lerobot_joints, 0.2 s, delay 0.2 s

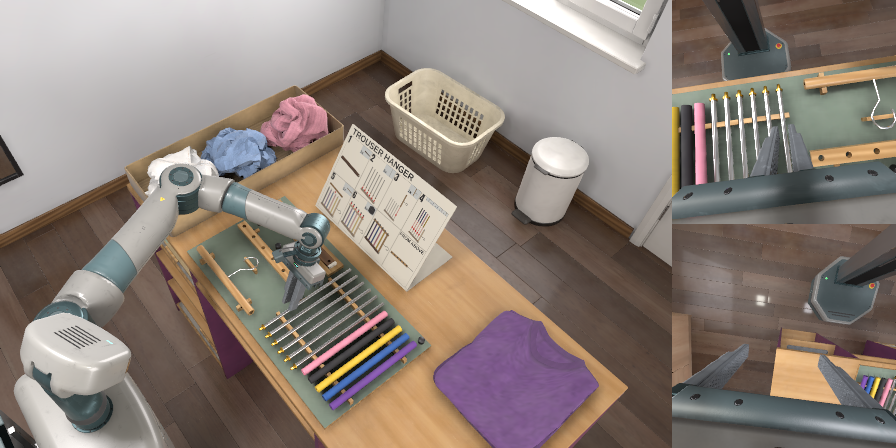R joints 31 109 -9 125 -63 99 -150, 332 -506 312, 0 0 -100, 0 100 0, 128. L joints 91 33 -101 91 107 -90 56, 566 185 62, -34 0 -94, 0 100 0, 18. Torso joints 658. Base. Camera 143 -552 1442, 39 49 -78, 79 -62 0
{"right_j1.pos": 30.8, "right_j2.pos": 109.2, "right_j3.pos": -8.9, "right_j4.pos": 124.8, "right_j5.pos": -62.9, "right_j6.pos": 98.7, "right_j7.pos": -149.8, "right_grip.pos": 100, "left_j1.pos": 90.7, "left_j2.pos": 33.4, "left_j3.pos": -101.3, "left_j4.pos": 91.1, "left_j5.pos": 106.9, "left_j6.pos": -89.8, "left_j7.pos": 56.3, "left_grip.pos": 14, "t1.pos": 657.8, "forward.pos": 0.0, "left.pos": 0.0, "turn_left.pos": 0.0}

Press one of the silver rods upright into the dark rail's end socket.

{"right_j1.pos": 30.8, "right_j2.pos": 109.2, "right_j3.pos": -8.8, "right_j4.pos": 124.7, "right_j5.pos": -62.9, "right_j6.pos": 98.7, "right_j7.pos": -149.8, "right_grip.pos": 100, "left_j1.pos": 89.6, "left_j2.pos": 33.2, "left_j3.pos": -101.5, "left_j4.pos": 90.7, "left_j5.pos": 106.1, "left_j6.pos": -88.9, "left_j7.pos": 56.0, "left_grip.pos": 14, "t1.pos": 657.7, "forward.pos": 0.0, "left.pos": -0.2, "turn_left.pos": 0.0}
